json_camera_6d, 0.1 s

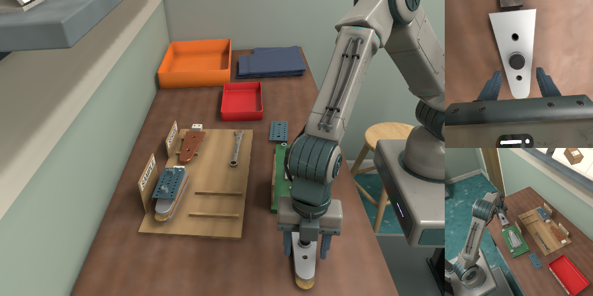R 164 201 710, 7 82 57, 98 4 -18, 58. Base. Camera 617, -7 -81 -58
{"arm": {"position": [0.164, 0.201, 0.710], "rotation": [0.170, -0.573, 0.802, 0.983, 0.043, -0.177], "gripper": 0.058}, "base": [0.000, 0.000, 0.000]}

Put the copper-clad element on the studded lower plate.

{"arm": {"position": [0.159, 0.161, 0.684], "rotation": [0.170, -0.573, 0.802, 0.983, 0.043, -0.177], "gripper": 0.063}, "base": [0.000, 0.000, 0.000]}
